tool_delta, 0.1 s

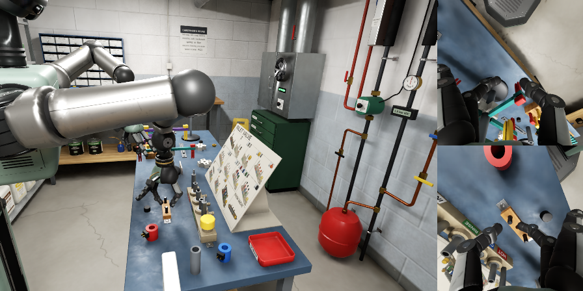R -163 500 759, 1 100 0, -96 1 29, 26, tips 0 -23 144, 23 98 133, 0 21 146, -23 102 129. L -353 410 1018, 0 100 0, -86 -1 51, 32, tips 0 26 145, 23 -101 131, 0 -24 146, -23 -102 129. Base. Camera 564, 2 35 94, 100 -5 0

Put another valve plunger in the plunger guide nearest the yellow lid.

R501500516500500500493t500503500i500505496m500496500 L500500500500500500501t500500500i500498498m500500500r500500500 B500500500
